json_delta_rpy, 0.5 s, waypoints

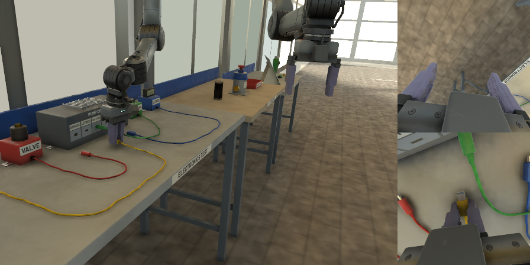R 419 -317 27, -5 -7 -100, -85 52 0, 17. L 608 231 257, 0 0 -100, 0 -100 0, 94. Base. Camera 1411 -63 404, -95 2 -32, 0 100 5

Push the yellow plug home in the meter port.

{"right": {"position": {"x": -71.6, "y": 17.3, "z": 41.5}, "rotation": {"roll": 0.0, "pitch": 0.3, "yaw": 3.7}, "grip": 0.00}, "left": {"position": {"x": -0.1, "y": -0.1, "z": -0.1}}, "base": {"forward": -0.1, "left": -0.1, "turn_left": 0.0}}
